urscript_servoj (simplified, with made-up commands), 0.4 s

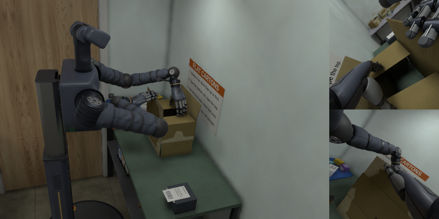R joints 68 -3 -104 120 -7 -97 92, 372 181 259, 51 28 -82, 72 39 58, 31, tips 55 104 74, 27 147 93, 4 154 101, -18 146 96, -40 127 80. L joints 50 35 -35 84 83 -89 -51, 561 184 232, 0 -1 -100, -13 99 -1, 96, tips 15 17 120, 21 -111 121, 5 -111 123, -12 -113 118, -28 -110 98. Torso joints 770. Base. Camera 71 -1348 1153, 23 83 -50, 97 -22 8
right: servoj([1.1872, -0.0477, -1.8135, 2.0996, -0.1300, -1.6880, 1.5980])
right: rq_move(172)
right: set_thumb([0.055, 0.104, 0.074])
right: set_index([0.027, 0.147, 0.093])
right: set_middle([0.004, 0.154, 0.101])
right: set_ring([-0.018, 0.146, 0.096])
right: set_little([-0.040, 0.127, 0.080])
left: servoj([0.8746, 0.6110, -0.6120, 1.4657, 1.4520, -1.5460, -0.8911])
left: rq_move(0)
left: set_thumb([0.015, 0.017, 0.120])
left: set_index([0.021, -0.111, 0.121])
left: set_middle([0.005, -0.111, 0.123])
left: set_ring([-0.012, -0.113, 0.118])
left: set_little([-0.028, -0.110, 0.098])
set_torso([0.770])
set_base([0.000, 0.000, 0.0000])

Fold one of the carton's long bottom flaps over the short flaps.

right: servoj([1.1440, 0.0037, -1.7584, 2.0068, -0.1322, -1.5460, 1.5457])
right: rq_move(177)
right: set_index([0.027, 0.142, 0.098])
right: set_ring([-0.018, 0.145, 0.098])
right: set_little([-0.040, 0.121, 0.087])
left: servoj([0.8783, 0.6079, -0.6142, 1.4484, 1.4512, -1.5477, -0.9001])
left: set_thumb([0.015, 0.018, 0.120])
left: set_index([0.021, -0.110, 0.121])
left: set_middle([0.004, -0.112, 0.123])
set_torso([0.768])
